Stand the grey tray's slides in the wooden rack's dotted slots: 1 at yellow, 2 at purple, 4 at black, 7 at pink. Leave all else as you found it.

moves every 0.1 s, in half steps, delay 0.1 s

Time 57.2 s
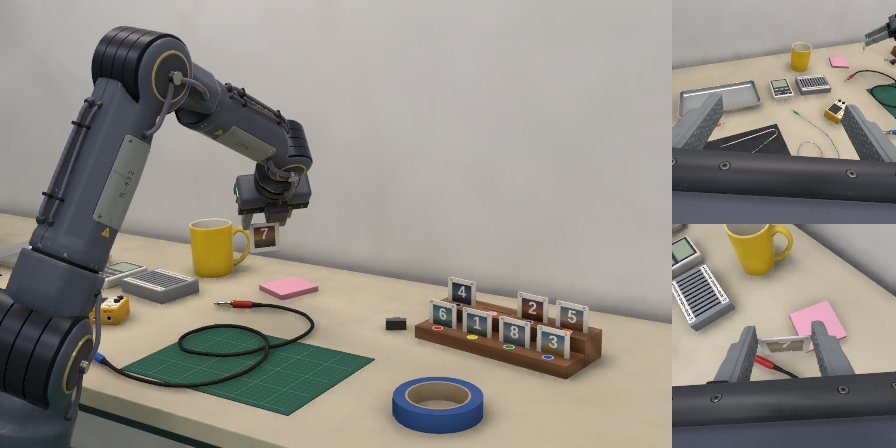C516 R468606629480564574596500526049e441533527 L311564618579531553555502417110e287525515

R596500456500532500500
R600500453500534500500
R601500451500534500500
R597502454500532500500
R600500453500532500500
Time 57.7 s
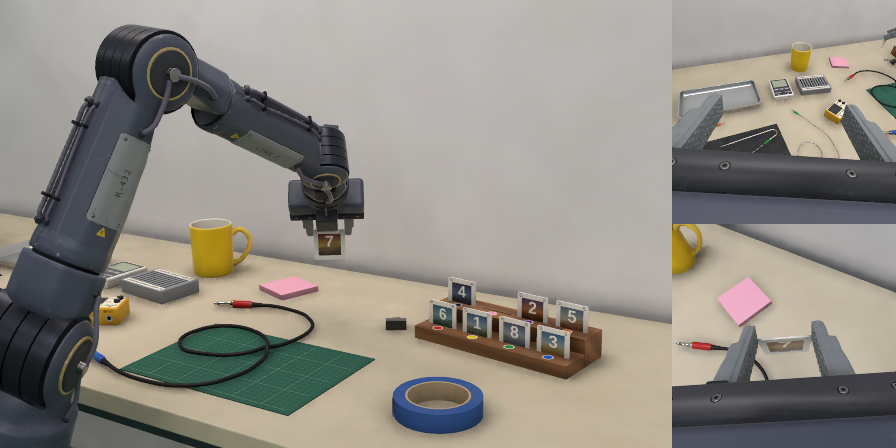C516 R495606616503564577600500496049e443532523 L311564618579531553555502417110e287525515

R598500452501532498500
R599500450501534498500
R599502450500534500500
R596500451500532500500
R596500451500532500500
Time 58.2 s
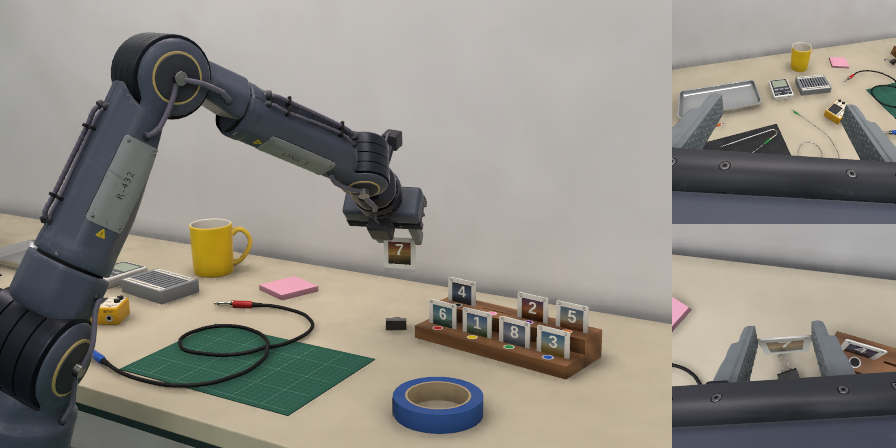C516 R522607603526564572594500466049e447534523 L311564618579531553555502417110e287525515

R600500448501534498500
R596500451499532497500
R586498454500528500500
R576500458500526500500
R556500469501520498500
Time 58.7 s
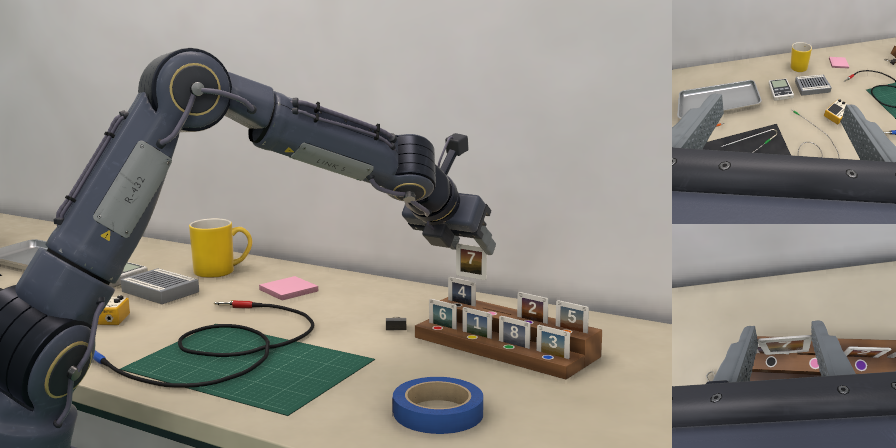C516 R548608590546564561580500440049e453539528 L311564618579531553555502417110e287525515

R537498479501514498500
R517498490
hold
hold
hold
hold
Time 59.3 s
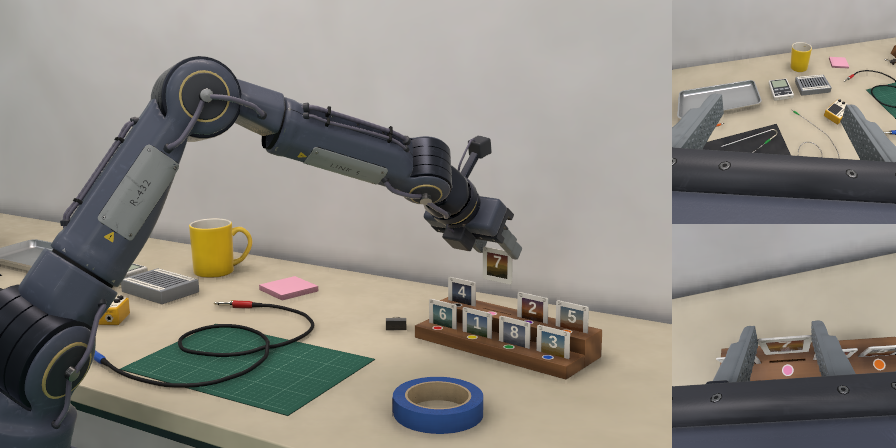C516 R555608587551564557575500434049e455542531 L311564618579531553555502417110e287525515

hold
R496496498
hold
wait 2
R500514500
R499530502
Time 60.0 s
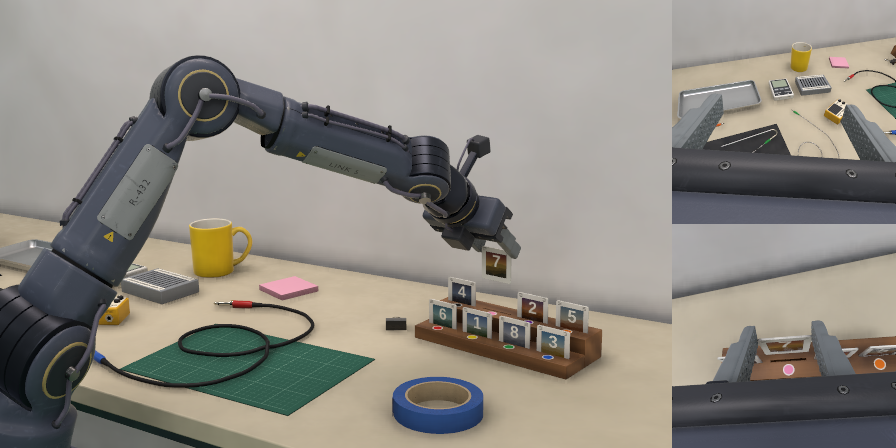C516 R555608587551564558575500434049e455542530 L311564618579531553555502417110e287525515

R499540502
R500538500
R501532498497500501500
R498522499
R498512499500500500500
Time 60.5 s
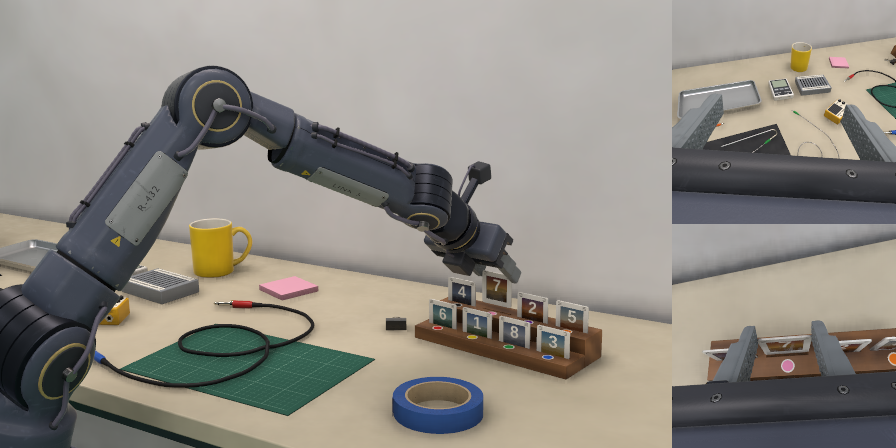C516 R555618588551565557575500434049e458545531 L311564618579531553555502417110e287525515

Re498502506
hold
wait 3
R498498499
R498502499
R498504499
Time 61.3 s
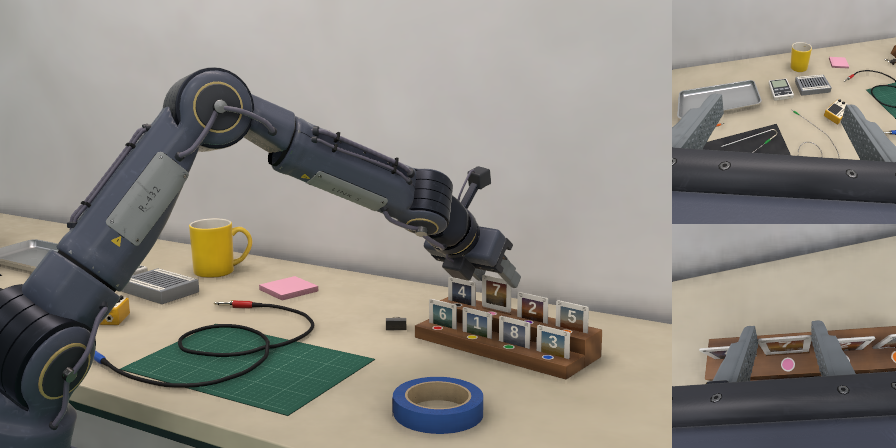C516 R555619588551565557575500434049e458546532 L311564618579531553555502417110e287525515

R499508497
R499508497
R499508497
R498508499
R498506499
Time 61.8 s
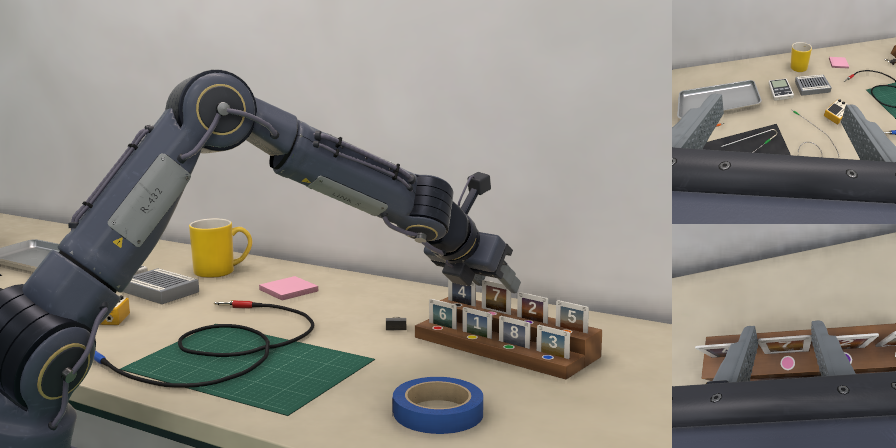C516 R555621588551565557575500434049e459546532 L311564618579531553555502417110e287525515

R498502499500500500510
R498500499500500500503
hold
hold
hold
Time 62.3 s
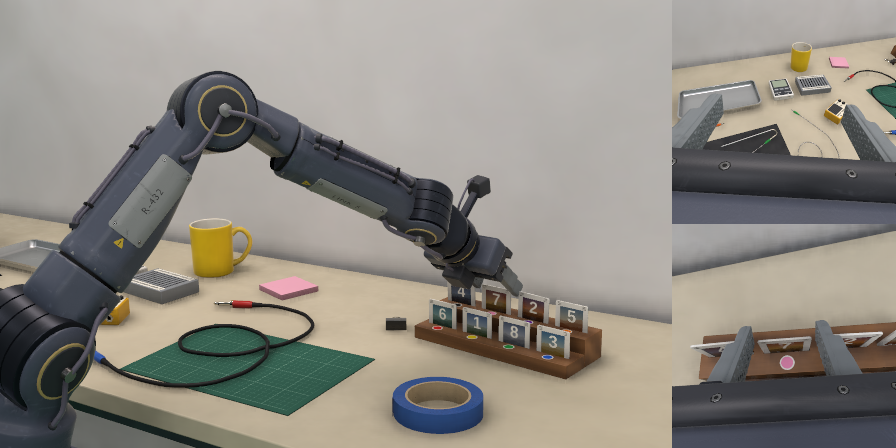C516 R555622588551564557575499433059e460547532 L311564618579531553555502417110e287525515

R501500498
hold
hold
hold
hold
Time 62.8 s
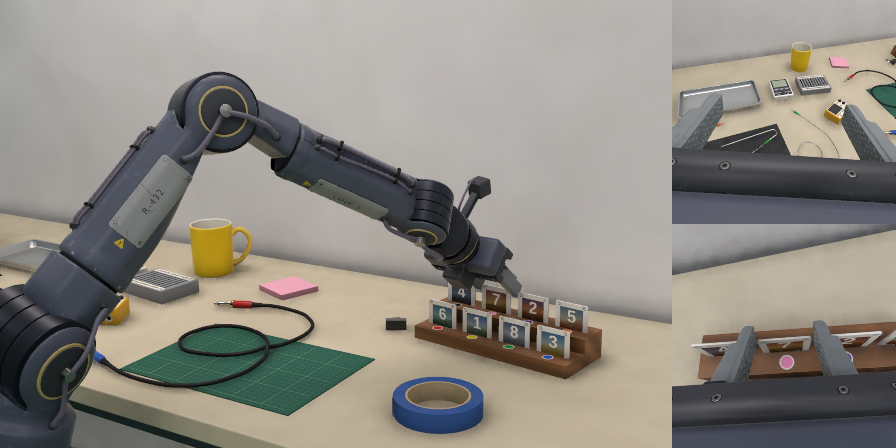C516 R555622588551565557575500434052e460547533 L311564618579531553555502417110e287525515

R498492499
R498484499
R498474499
R497468497500500500538
R490452487
R480438476
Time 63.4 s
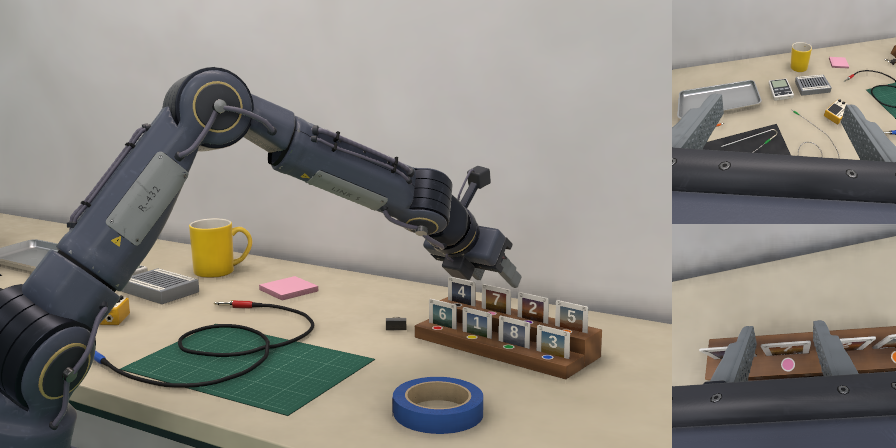C516 R555618588551565557575500434052e458545532 L311564618579531553555502417110e287525515

R462444456
R447454441
R444462436
R448468442
R461478458
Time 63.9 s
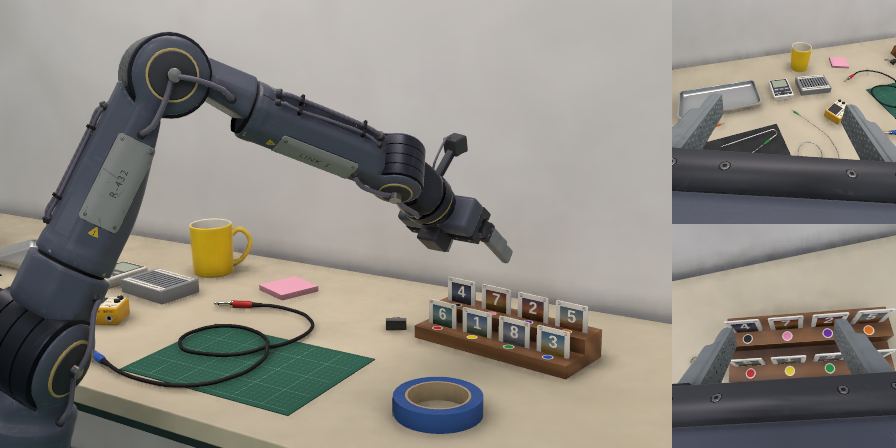C516 R544604575551564557575500433090e447533519 L311564618579531553555502417110e287525515

R477488473
R488494486
R496496494
hold
hold
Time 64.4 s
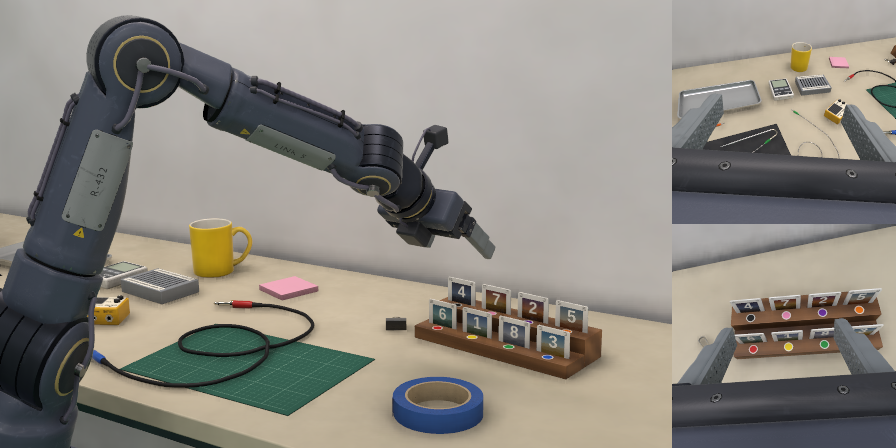C516 R538601569551565557575500434090e443529510 L311564618579531553555502417110e287525515

hold
hold
hold
hold
hold
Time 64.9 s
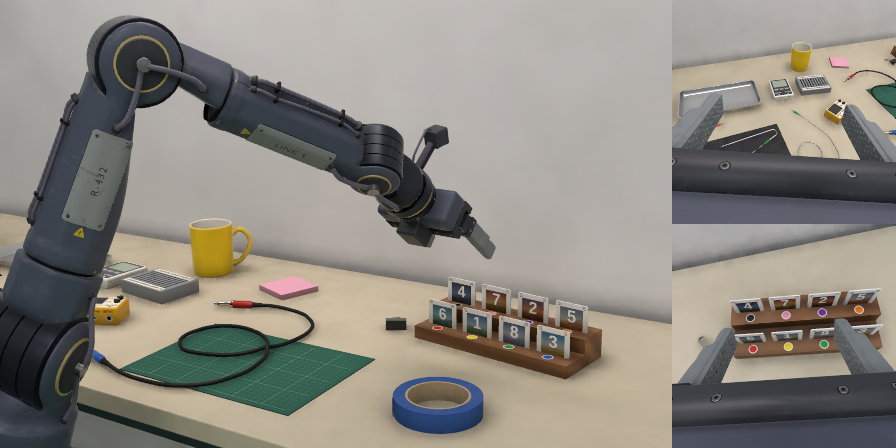C516 R538601569551565557575500434090e443529510 L311564618579531553555502417110e287525515

hold
hold
hold
hold
hold
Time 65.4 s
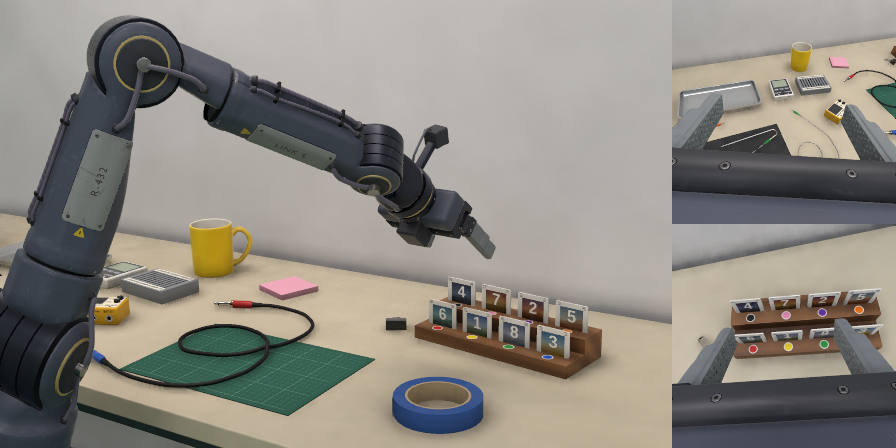C516 R538601569551565557575500434090e443529510 L311564618579531553555502417110e287525515

done
